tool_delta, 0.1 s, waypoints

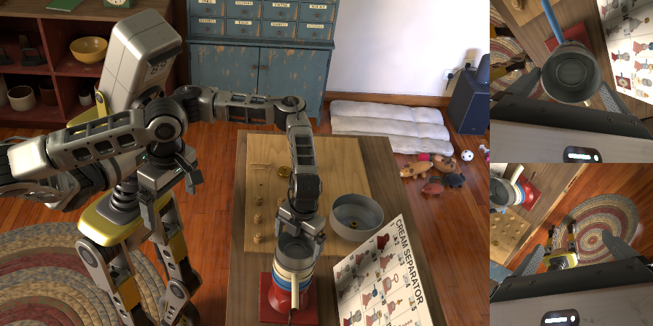R -119 706 675, 0 100 0, -57 0 -82, 110. L 177 999 827, 0 100 0, 77 0 -64, 110. Base. Camera 2036, 3 66 75, 100 -4 0

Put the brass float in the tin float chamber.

R500501500 L516487460 B500500500
